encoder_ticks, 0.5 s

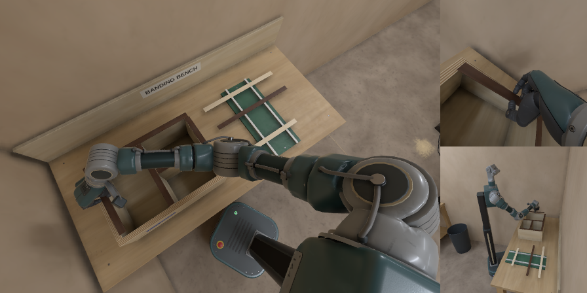R joints 41 5 -40 71 46 -67 -29, 600 93 972, 1 1 -100, 45 89 1, 8, tips 18 30 107, 18 62 108, 7 44 67, -10 41 60, -21 40 55. Torso joints 867. Base. Camera 275 -32 1645, 12 -30 -95, -88 -48 4
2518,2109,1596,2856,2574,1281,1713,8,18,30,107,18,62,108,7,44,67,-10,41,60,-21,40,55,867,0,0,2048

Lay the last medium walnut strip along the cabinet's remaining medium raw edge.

2559,2033,1583,2724,2561,1335,1692,0,18,33,105,19,58,107,7,44,67,-10,41,60,-20,39,55,867,0,0,2048
